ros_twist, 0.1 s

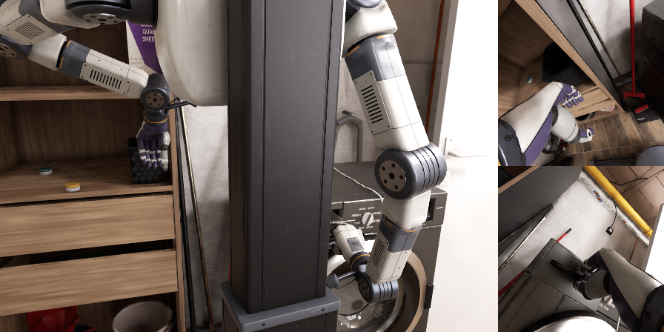R 245 -329 789, 91 -10 -41, 41 -3 91, 2, tips 16 37 124, 22 54 126, 5 55 125, -12 57 122, -27 53 110. L 441 108 1000, -12 -3 -99, -99 -11 12, 60, tips 15 -10 124, 21 -84 125, 4 -84 125, -12 -85 122, -27 -83 111. Base. Camera -583 221 1263, 91 -33 -26, -34 -94 0

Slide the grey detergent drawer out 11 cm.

right_twist: {linear: {x: -0.082, y: 0.006, z: 0.001}, angular: {x: 0.00, y: 0.00, z: 0.00}}
right_gripper: {position: 0.000}
right_thumb: {thumb_x: 0.000, thumb_y: 0.000, thumb_z: 0.000}
right_index: {index_x: 0.000, index_y: 0.000, index_z: 0.000}
right_middle: {middle_x: 0.000, middle_y: 0.000, middle_z: 0.000}
right_ring: {ring_x: 0.000, ring_y: 0.000, ring_z: 0.000}
right_little: {little_x: 0.000, little_y: 0.000, little_z: 0.000}
left_twist: {linear: {x: 0.000, y: 0.000, z: 0.000}, angular: {x: 0.00, y: 0.00, z: 0.00}}
left_gripper: {position: 0.060}
left_thumb: {thumb_x: 0.000, thumb_y: 0.000, thumb_z: 0.000}
left_index: {index_x: 0.000, index_y: 0.000, index_z: 0.000}
left_middle: {middle_x: 0.000, middle_y: 0.000, middle_z: 0.000}
left_ring: {ring_x: 0.000, ring_y: 0.000, ring_z: 0.000}
left_little: {little_x: 0.000, little_y: 0.000, little_z: 0.000}
cmd_vel: {linear: {x: 0.000, y: 0.000}, angular: {z: 0.00}}
